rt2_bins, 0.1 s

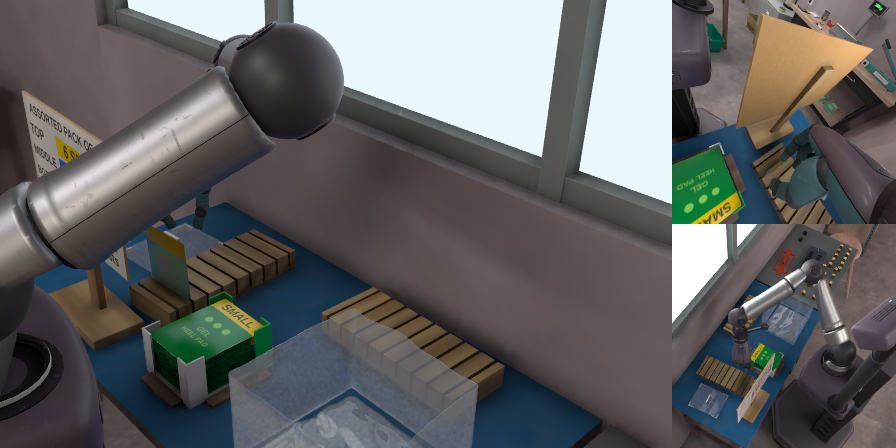R 352 259 174, 1 -18 -98, -71 70 -13, 15, tips 15 26 124, 15 68 125, 6 44 74, -10 40 66, -22 40 59. Base. Camera 51 -711 707, 43 77 -48, 87 -49 1

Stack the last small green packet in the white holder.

0 127 131 127 130 128 142 216 128 128 128 128 128 128 128 128 128 128 128 128 128 128 128 128 128 128
